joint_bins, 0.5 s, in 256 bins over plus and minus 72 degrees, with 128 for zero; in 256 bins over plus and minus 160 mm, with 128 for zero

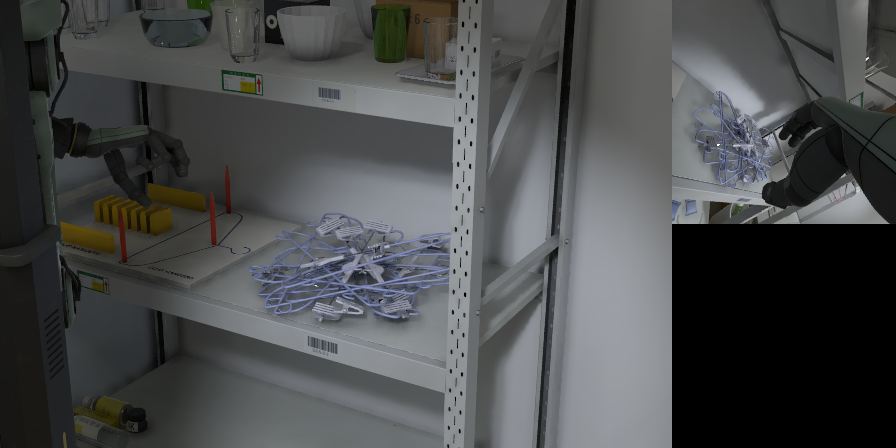R joints -28 0 138 -75 -103 22, 457 -57 277, 9 -60 -80, 66 -56 50, 70, tips 20 12 149, 31 101 150, 8 101 150, -13 48 80. Torso joints 621. Base. Camera -1332 -832 901, 91 22 -35, 23 -97 -1

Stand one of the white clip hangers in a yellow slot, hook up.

128 128 128 128 128 128 155 128 128 128 128 128 128 128 128 128 128 128 128 128 128 128 109
